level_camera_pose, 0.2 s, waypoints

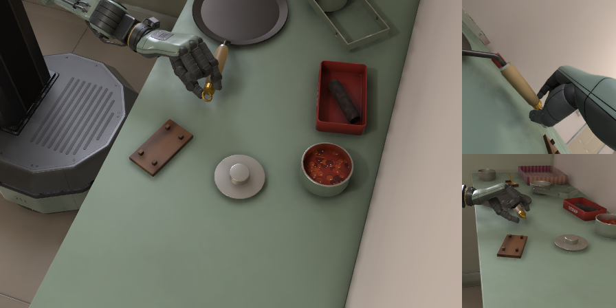R -49 1072 837, 53 63 -57, 67 -72 -17, 20, tips 20 29 149, 20 83 150, 8 53 89, -13 48 80. Camera 1122, 0 85 53, 100 0 0
R488768459553563443567428483020t500500500i500500500m500500500r500500500

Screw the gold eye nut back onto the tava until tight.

R488768459553563443567428483019t499500499
